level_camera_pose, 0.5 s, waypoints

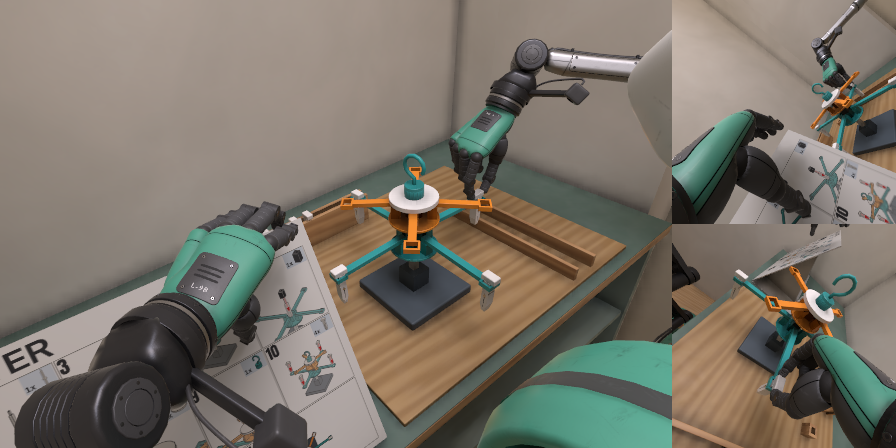R 211 408 654, -2 100 0, -82 -2 -57, 9, tips 16 30 124, 16 63 125, 7 45 63, -10 43 56, -22 42 51. L -99 298 334, 1 74 67, -38 62 -69, 96, tips 15 12 123, 21 -106 124, 4 -106 125, -13 -107 122, -28 -104 102. Base. Camera 565, -5 57 82, 100 9 0
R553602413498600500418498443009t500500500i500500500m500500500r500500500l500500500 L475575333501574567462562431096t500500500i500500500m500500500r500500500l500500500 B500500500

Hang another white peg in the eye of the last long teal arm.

R553602413498600500418498443014t500496500i500504500m500500501r500499500l501499501
